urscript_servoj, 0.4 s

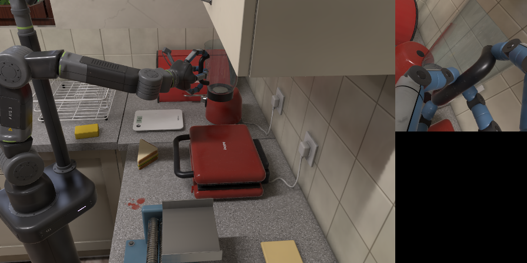R joints -82 8 -37 99 98 47 -13, 314 566 331, 0 99 -13, 100 0 -2, 7, tips 0 -14 146, 56 0 147, -1 9 146, -59 0 146. Camera 969 -243 767, -53 64 -56, 76 65 2
servoj([-1.4225, 0.1313, -0.6541, 1.7285, 1.7189, 0.8174, -0.2191])
rq_move(242)
set_thumb([0.000, -0.014, 0.146])
set_index([0.056, 0.000, 0.147])
set_middle([-0.001, 0.009, 0.146])
set_ring([-0.059, 0.000, 0.146])

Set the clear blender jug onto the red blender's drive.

servoj([-1.4008, 0.1767, -0.6486, 1.7105, 1.7743, 0.8738, -0.2565])
rq_move(255)
set_thumb([-0.001, 0.002, 0.138])
set_index([0.028, -0.005, 0.141])
set_middle([0.001, -0.015, 0.130])
set_ring([-0.029, -0.001, 0.142])
